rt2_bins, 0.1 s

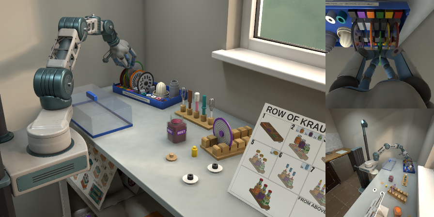R 680 479 155, 56 10 -82, 44 80 40, 6, tips 0 -12 158, 14 0 158, 0 13 158, -13 0 157. Base. Camera -302 -1128 701, 55 74 -39, 80 -60 -1

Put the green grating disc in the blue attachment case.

0 128 127 125 128 128 128 255 128 128 128 128 128 128 128 128 128 128 128 128 128 128 128
